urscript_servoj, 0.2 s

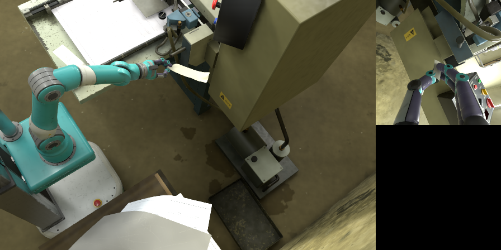R joints 3 9 115 9 -7 -69, 575 -31 959, 88 -6 -47, 27 88 39, 0, tips 0 -3 123, 10 3 124, -10 4 124. Torso joints 388. Camera 107 -651 2163, 30 28 -91, 81 -58 8
servoj([0.0530, 0.1638, 2.0070, 0.1612, -0.1231, -1.1978])
rq_move(255)
set_thumb([0.000, -0.003, 0.123])
set_index([0.010, 0.003, 0.124])
set_middle([-0.010, 0.004, 0.124])
set_torso([0.388])

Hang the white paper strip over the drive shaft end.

servoj([0.0411, 0.1858, 2.0525, 0.2501, -0.2873, -1.3503])
set_thumb([0.000, 0.008, 0.118])
set_index([0.010, -0.006, 0.120])
set_middle([-0.010, -0.005, 0.119])
